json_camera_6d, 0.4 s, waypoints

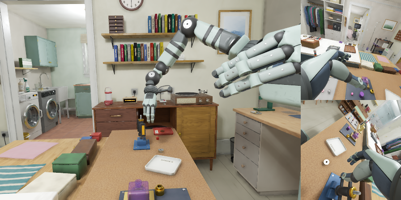R 7 84 810, 2 99 14, -20 14 -97, 35, tips 13 15 104, 20 63 105, 5 63 105, -8 34 55. L 132 -33 254, -41 37 83, 89 -4 46, 81, tips 13 10 103, 18 -89 104, 3 -89 105, -11 -90 102. Base. Camera 338, -2 -99 -14
{"right": {"position": [0.007, 0.084, 0.810], "rotation": [0.980, 0.013, -0.198, -0.198, 0.141, -0.970], "gripper": 0.035, "thumb": [0.013, 0.015, 0.104], "index": [0.020, 0.063, 0.105], "middle": [0.005, 0.063, 0.105], "ring": [-0.008, 0.034, 0.055]}, "left": {"position": [0.132, -0.033, 0.254], "rotation": [-0.209, -0.927, 0.313, 0.887, -0.044, 0.461], "gripper": 0.081, "thumb": [0.013, 0.010, 0.103], "index": [0.018, -0.089, 0.104], "middle": [0.003, -0.089, 0.105], "ring": [-0.011, -0.090, 0.102]}, "base": [0.000, 0.000, 0.000]}

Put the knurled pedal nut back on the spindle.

{"right": {"position": [0.043, 0.156, 0.790], "rotation": [0.779, 0.075, -0.622, -0.627, 0.121, -0.770], "gripper": 0.036, "thumb": [0.013, 0.015, 0.105], "index": [0.020, 0.063, 0.105], "middle": [0.005, 0.064, 0.106], "ring": [-0.008, 0.034, 0.054]}, "left": {"position": [0.132, -0.032, 0.254], "rotation": [-0.208, -0.927, 0.313, 0.886, -0.044, 0.461], "gripper": 0.081, "thumb": [0.013, 0.010, 0.103], "index": [0.018, -0.089, 0.104], "middle": [0.003, -0.089, 0.105], "ring": [-0.011, -0.090, 0.102]}, "base": [0.000, 0.000, 0.000]}
